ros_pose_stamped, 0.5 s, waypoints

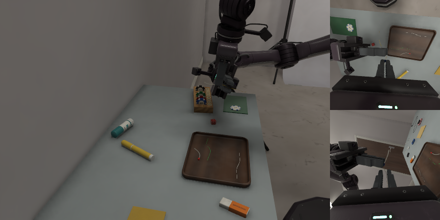R 574 188 173, -17 98 14, 25 18 -95, 12. L 601 201 195, 12 -13 -98, -1 99 -13, 4. Camera 591 947 462, 19 -87 -44, -98 -22 0
right_pose: {position: {x: 0.5739, y: 0.1882, z: 0.1729}, orientation: {x: -0.638, y: -0.146, z: -0.043, w: 0.755}}
right_gripper: {position: 0.0119}
left_pose: {position: {x: 0.6013, y: 0.2010, z: 0.1946}, orientation: {x: -0.010, y: 0.996, z: -0.064, w: 0.059}}
left_gripper: {position: 0.0041}

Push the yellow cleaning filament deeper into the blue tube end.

right_pose: {position: {x: 0.5737, y: 0.1892, z: 0.1739}, orientation: {x: -0.636, y: -0.144, z: -0.044, w: 0.756}}
left_pose: {position: {x: 0.6008, y: 0.2030, z: 0.1946}, orientation: {x: -0.009, y: 0.996, z: -0.061, w: 0.060}}
left_gripper: {position: 0.0050}
